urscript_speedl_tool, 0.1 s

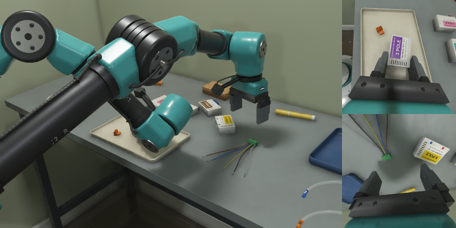R 180 538 1004, 1 100 -1, -57 1 82, 94. L -116 587 1026, -45 60 66, 83 0 56, 49. Camera 1405, -4 46 88, 100 8 0

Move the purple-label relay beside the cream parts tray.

speedl(in_tool([0.000, 0.000, 0.000, 0.00, 0.00, 0.00]), a=5) # right
rq_move(0) # right
speedl(in_tool([-0.017, -0.003, 0.012, 0.00, 0.00, 0.00]), a=5) # left
rq_move(148) # left
